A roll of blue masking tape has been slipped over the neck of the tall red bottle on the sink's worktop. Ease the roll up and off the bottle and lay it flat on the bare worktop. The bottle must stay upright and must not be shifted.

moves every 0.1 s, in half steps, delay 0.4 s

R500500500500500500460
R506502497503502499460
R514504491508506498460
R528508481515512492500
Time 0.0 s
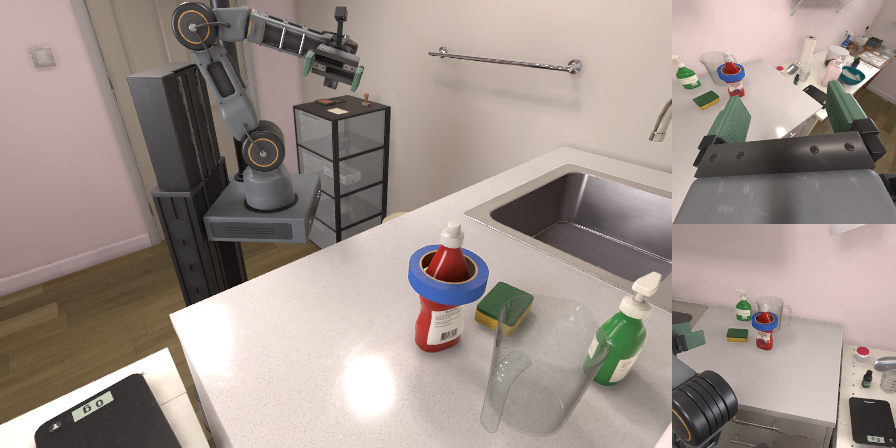C531 R496535456488507401406468509094e421513495

R543512471523516487460
R552518462526520485460
R555524457527520483460
R552526453525520482467
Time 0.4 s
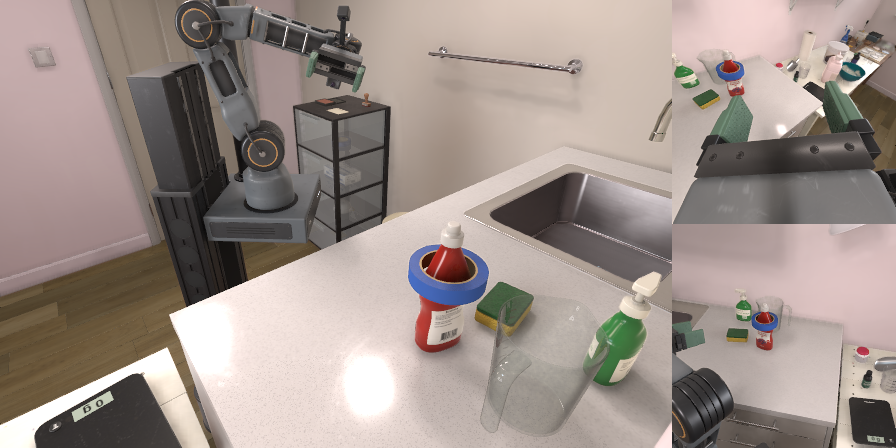C531 R499536454484513402405470511080e425512497

R549528451525520479500
R549530447523522478500
R549532442522522475500
R546534438520522475500
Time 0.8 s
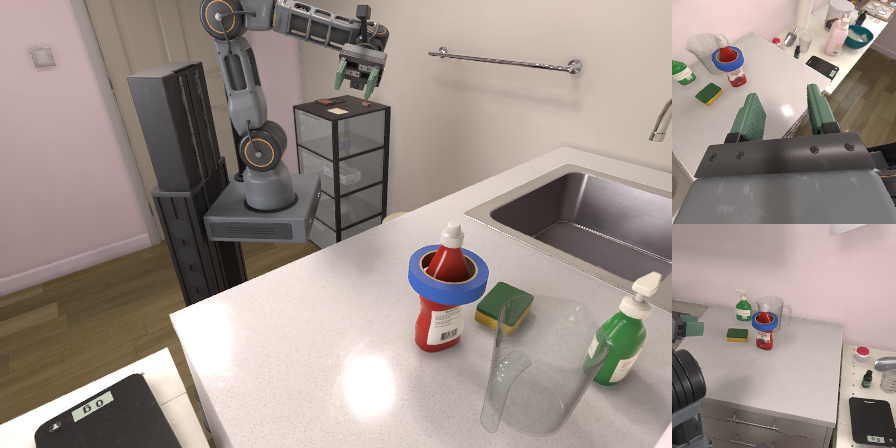C531 R508540446474531408404477519048e437509499

R544536435520520475500
R541538431518520475500
R538540429516522474500
R534540423515524472500
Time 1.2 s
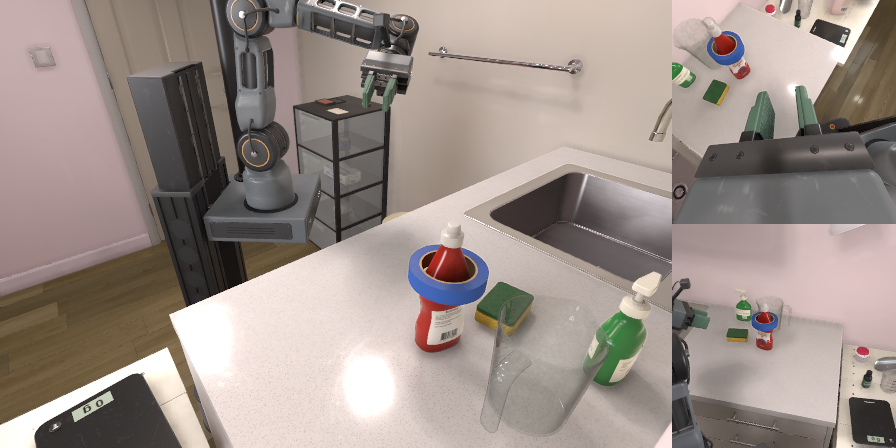C531 R519547433467552421406491533029e457508496

R531542421513524471500
R525542418511522472500
R522542416511522472500
R519542413509522471500
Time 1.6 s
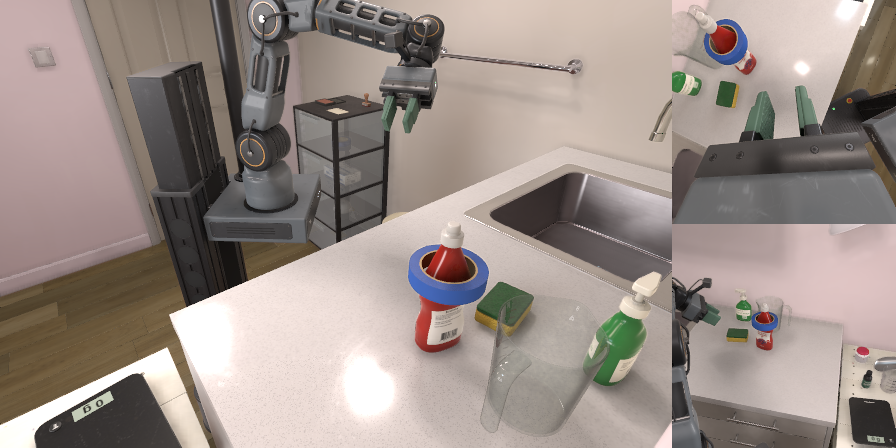C531 R526553420466565432411501546029e467510491

R515542413507524470500
R507542411507524470500
R501544408507524470500
R497538419502520474500
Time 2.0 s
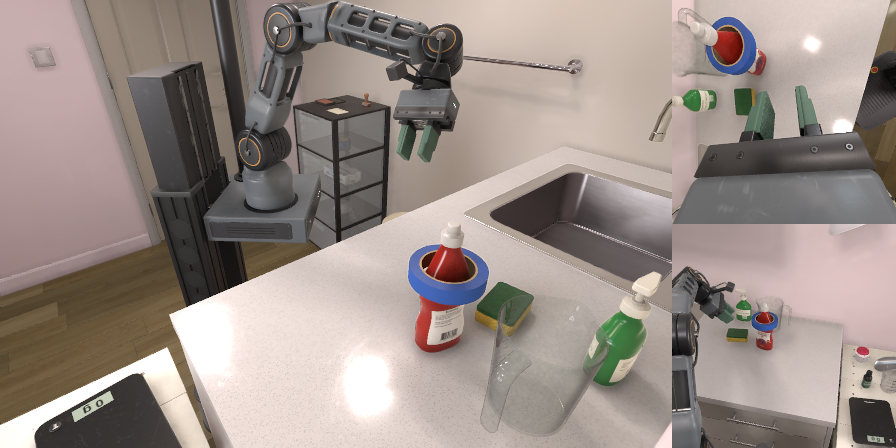C531 R531562402470577444422514560029e477515480

R497528437501516480500
R498516461500510487500
R498510478500506491500
R498506490
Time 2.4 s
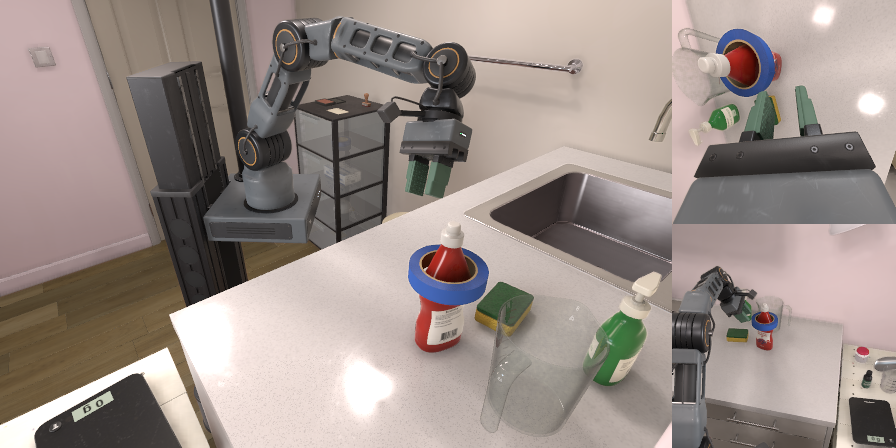C531 R532571384479585452438526574029e483522468

hold
R501500498
hold
hold
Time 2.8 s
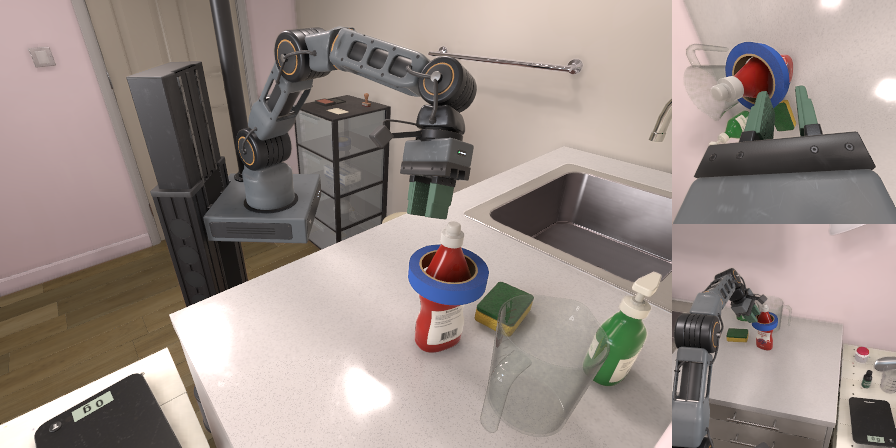C531 R531574376483587454445531578029e484526462

R500500500
R497504496
R496510491
R492520480
R491528475
R490536472
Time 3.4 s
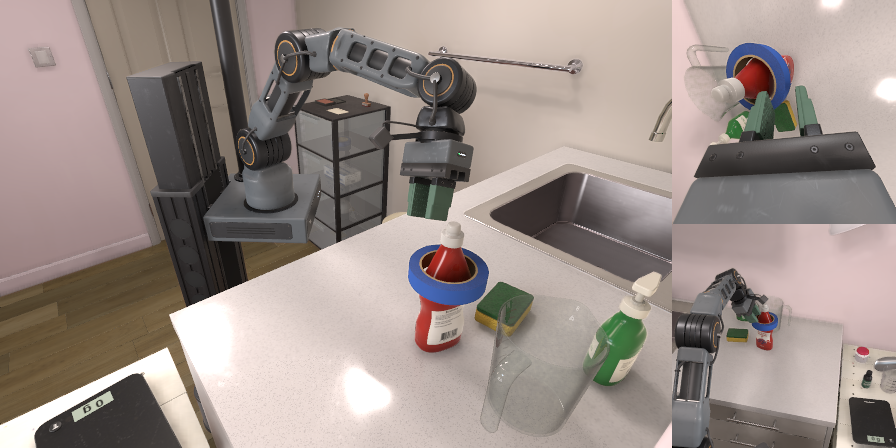C531 R531575375483587454445531578029e484527461

R491536475
R492530480
R496524486
R498516492
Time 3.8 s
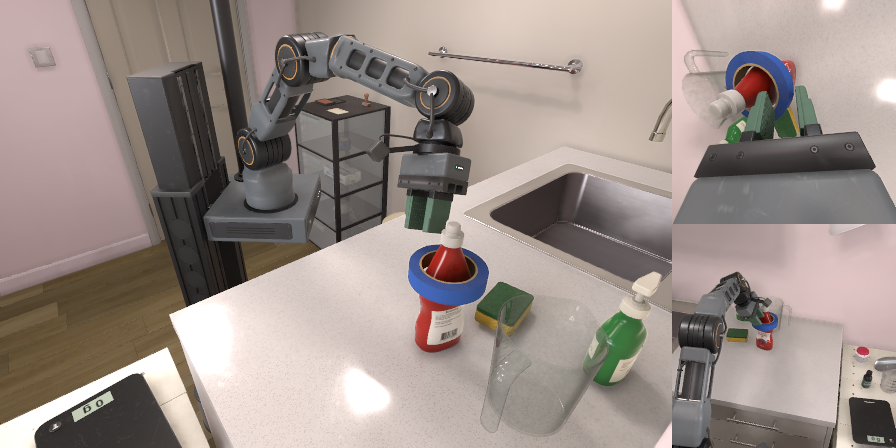C531 R529580371483587454445531578029e484529458

R498510495
hold
R498502499
R500500500500500500471
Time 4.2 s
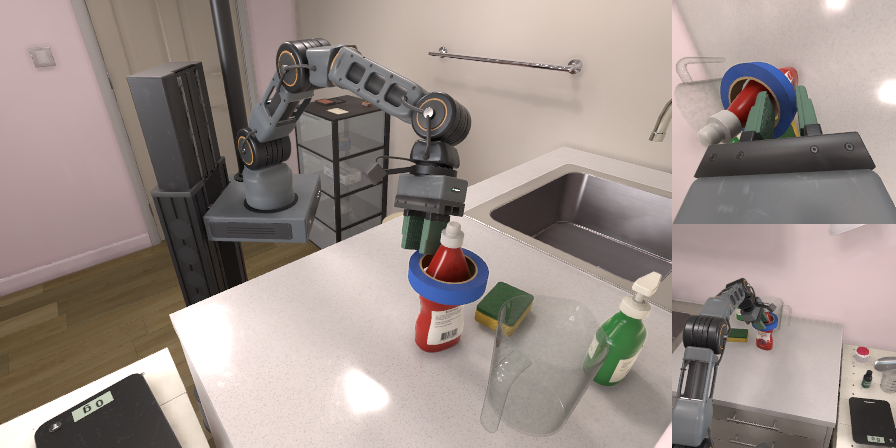C531 R528585368483587454445531578029e485531456

hold
R500500500
hold
hold
hold
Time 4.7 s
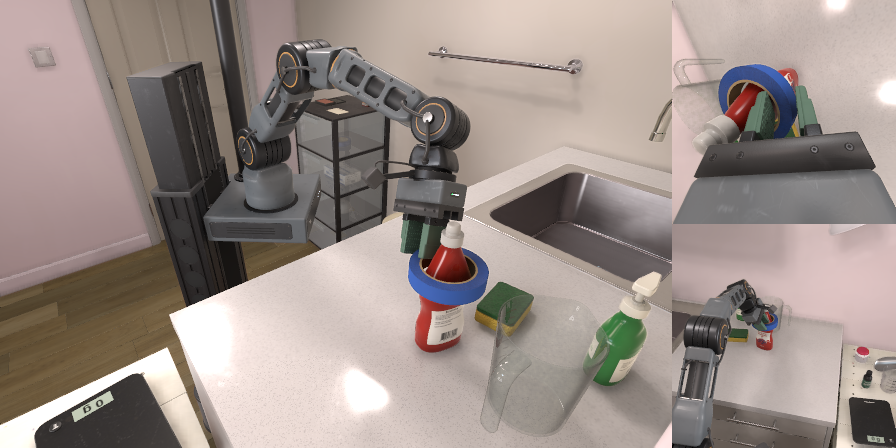C531 R528586367483587454445531578029e485531456

hold
hold
hold
hold
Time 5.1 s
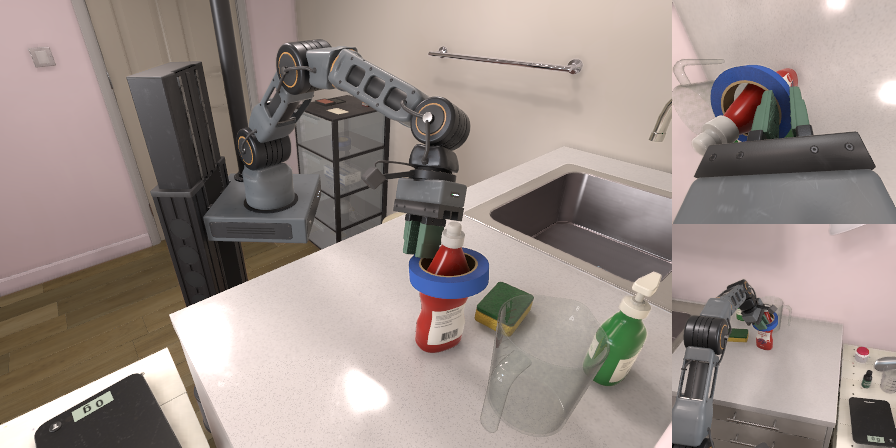C531 R528586367483587454445531578016e485531456

R500494500
R500486500
R500474500
R500464500
R502450501
R502438501
R502430501
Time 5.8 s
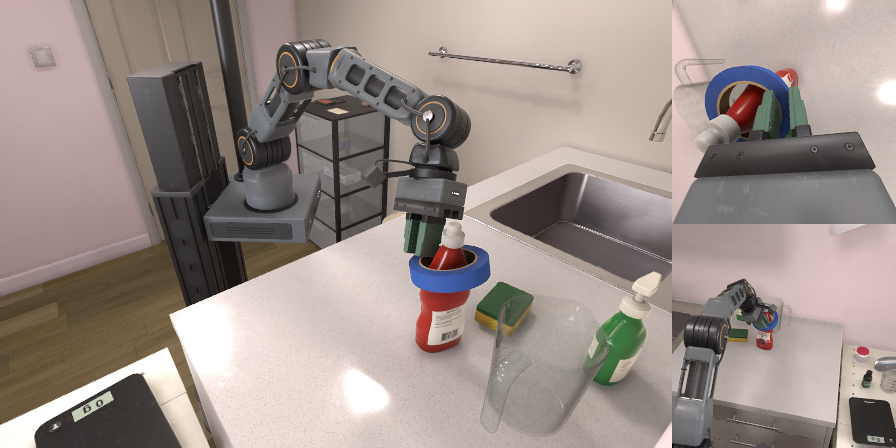C531 R528585367483587454445531578015e485531456

R500426500
R500430500
R500438500
R501458498
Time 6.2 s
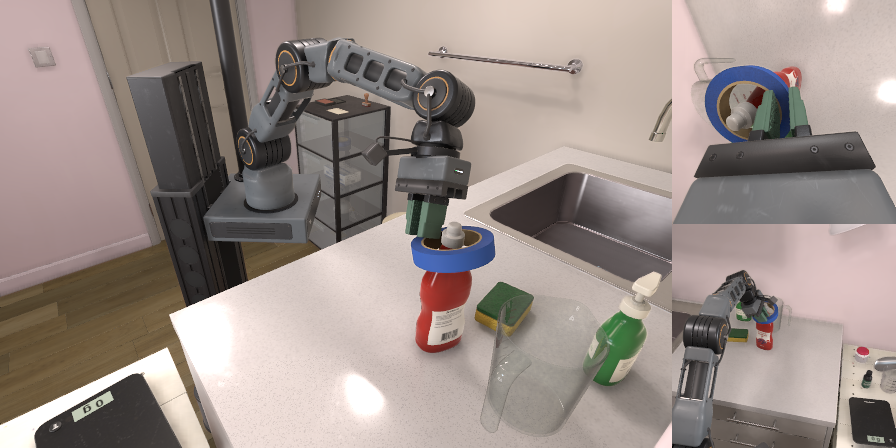C531 R528575367483587454445531578015e484530456

R501474498
R500488500
hold
hold
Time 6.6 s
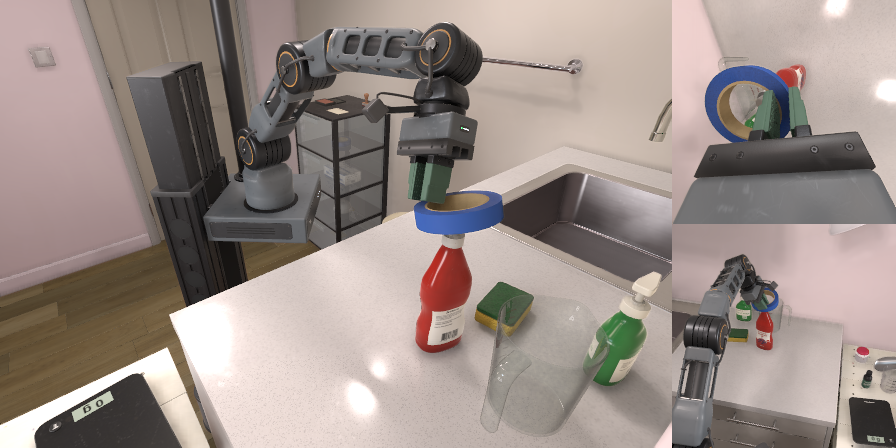C531 R528560367483587454445531578015e485532455

hold
R491500495
R478500491
R457502479504500502500
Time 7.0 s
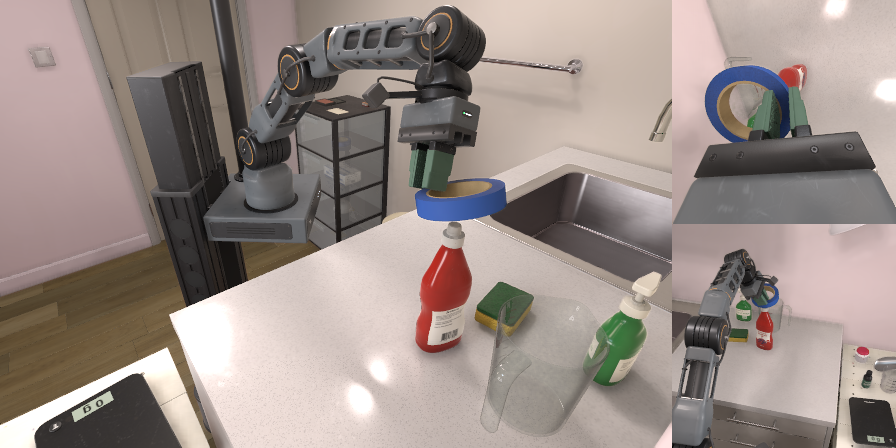C531 R528558367483587454445531578015e486532455

R438506472507500504500
R421514465509500505500
R413524463511500506500
R414538466511500508500
R422556468513500509500
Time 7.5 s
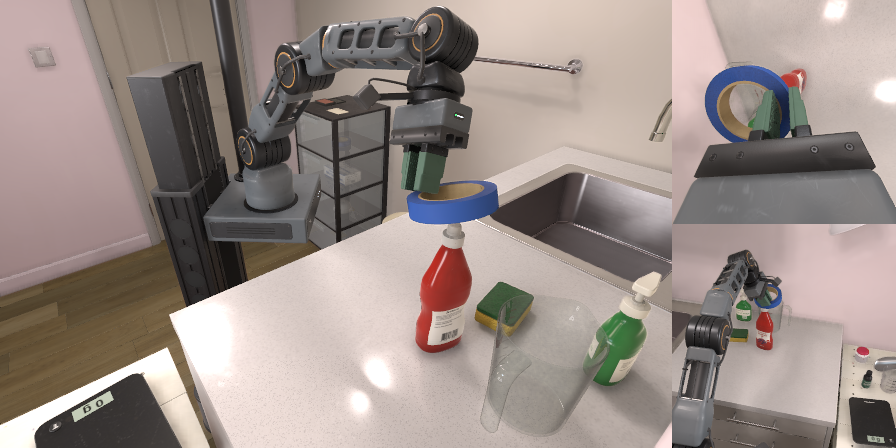C531 R523558365482587454445530578015e483531454

R435572472513500509500
R448584479513500509500
R462592487513500509500
R474598493513500509500
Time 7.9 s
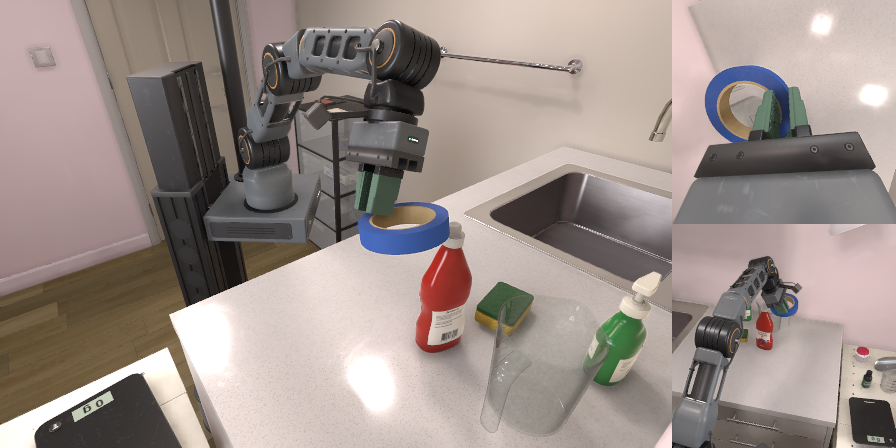C531 R506563358478590461444521580015e477531450

R482600495511500508500
R488598498508500506500
R493592501505500503500
R496582500502500501500
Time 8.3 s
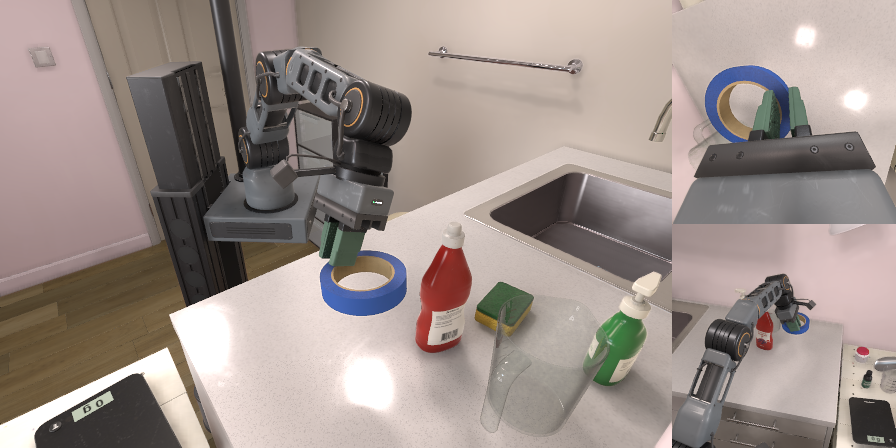C531 R495580354472591470443509582015e474535445

R498570499
R499560502
R499546502500500500500
R500536500
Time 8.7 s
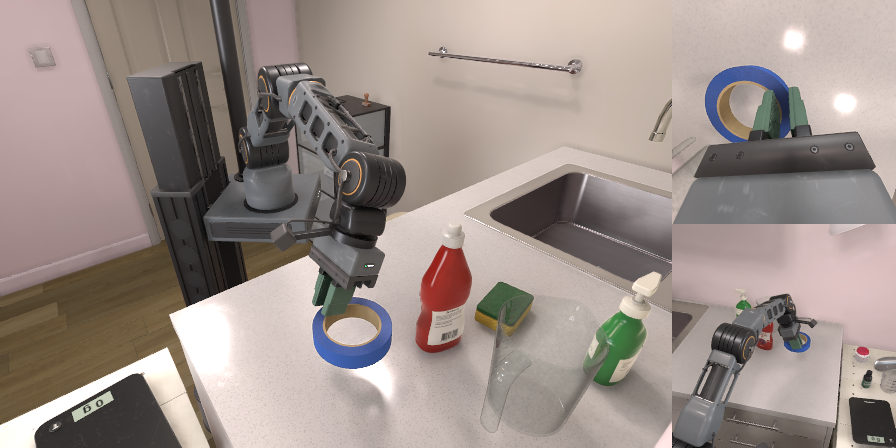C531 R492603353468592477443501582015e476541440

R500524500
R499516502
hold
hold
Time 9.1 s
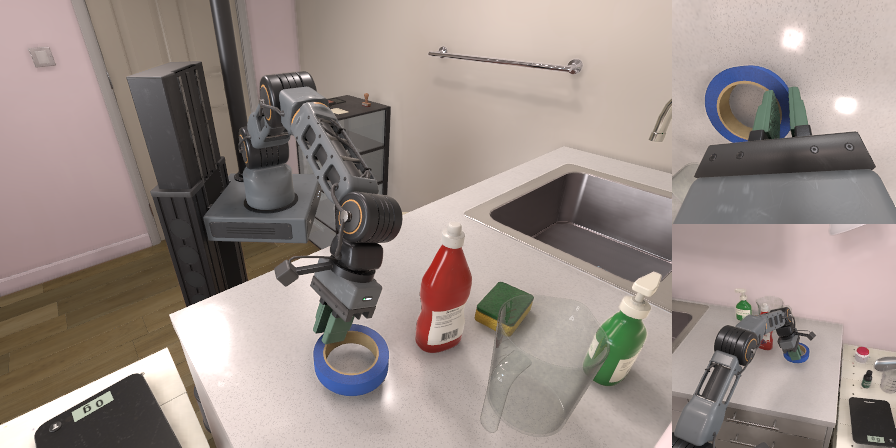C531 R491614353468592477443500582015e476544438

hold
R501502498500500500513
hold
hold
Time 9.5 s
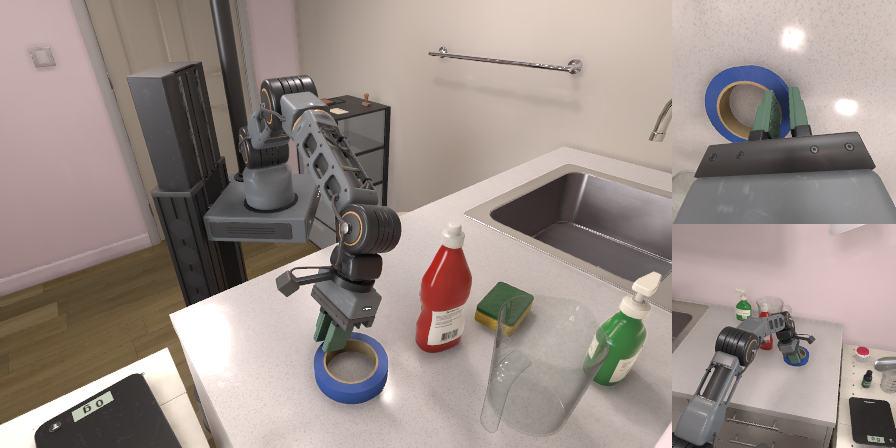C531 R491617353468592477443500582015e477545438

R500502500
hold
hold
R500494500500500500540
R500486500500500500540
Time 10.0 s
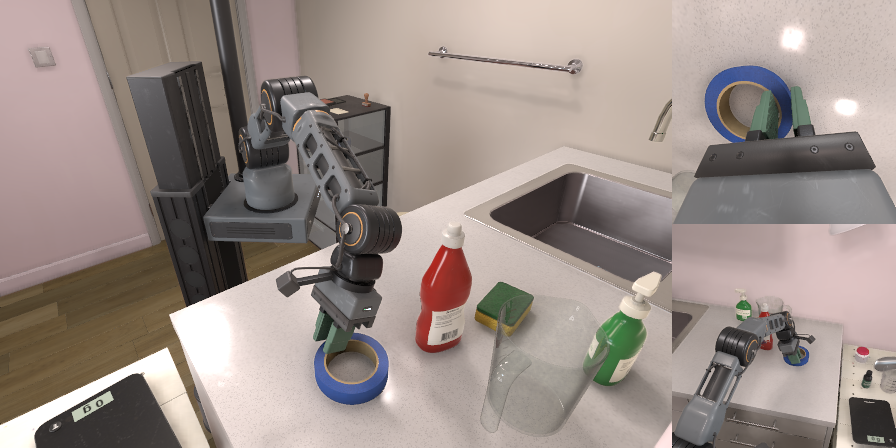C531 R491617353468592477443500582024e477545438

R502470501500500500540
R505452503500500500540
R508434506500500500539
R511422508
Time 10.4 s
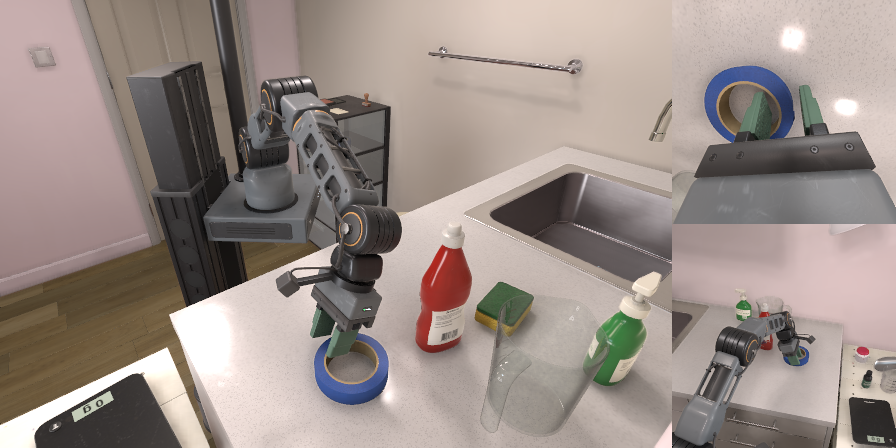C531 R491617353468592477443500582041e477545438

R515422510
R517428511
R513442509
R510462507
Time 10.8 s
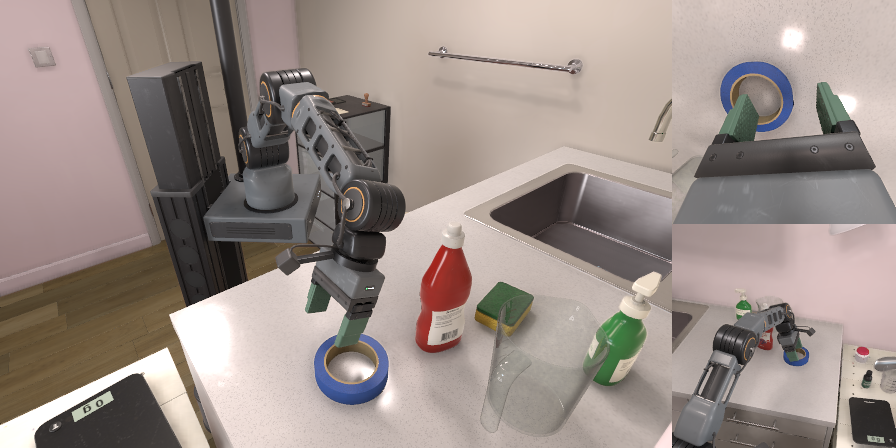C531 R493604354468592477443500582082e476541441

R505482503
hold
hold
hold
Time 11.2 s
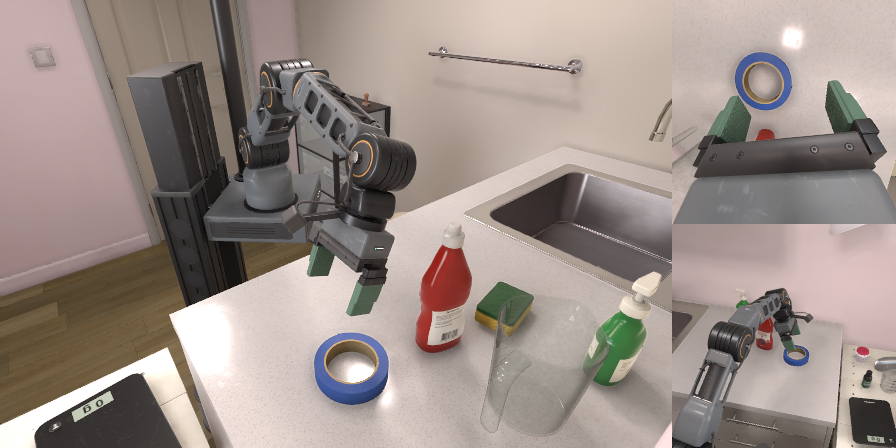C531 R495592356468592477443501582094e476538443

hold
hold
hold
R502500501
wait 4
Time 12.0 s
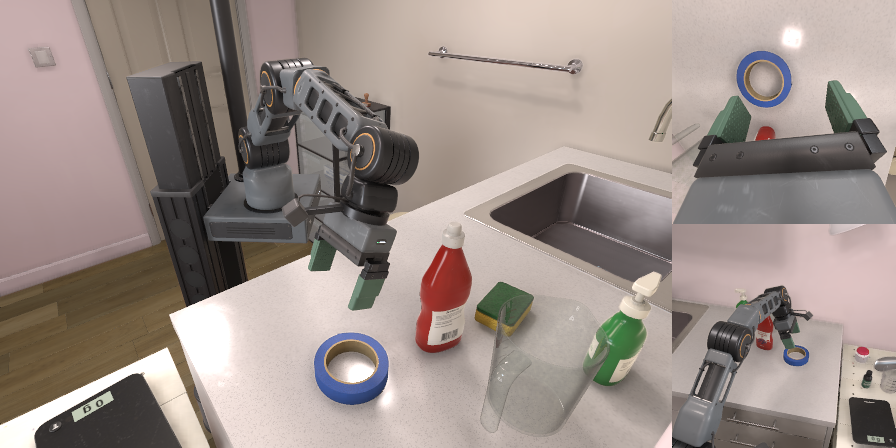C531 R496591356467592477443500582094e477538443

hold
hold
hold
hold
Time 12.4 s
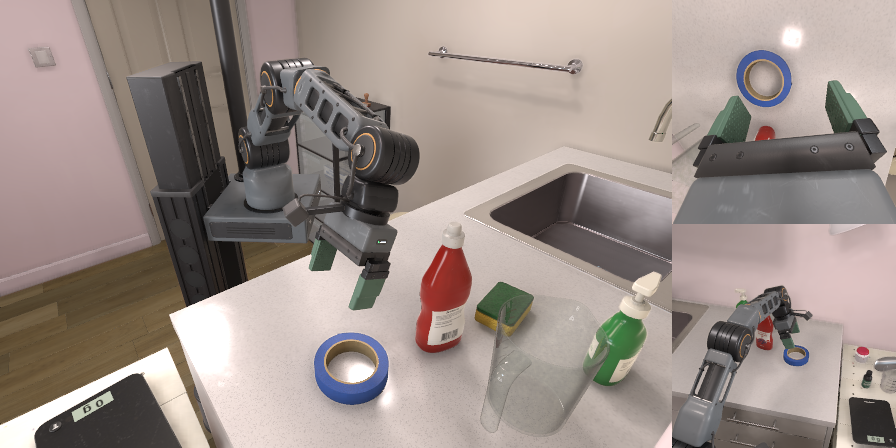C531 R496591356467592477443500582094e477538443

hold
hold
hold
hold
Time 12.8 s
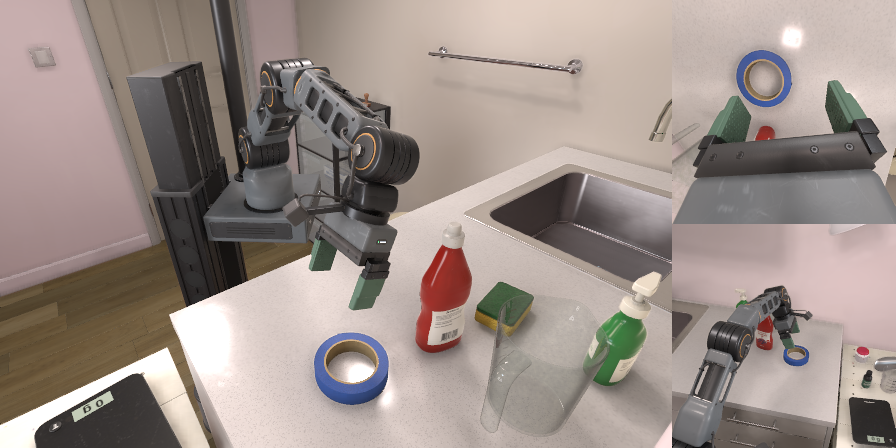C531 R496591356467592477443500582094e477538443

done
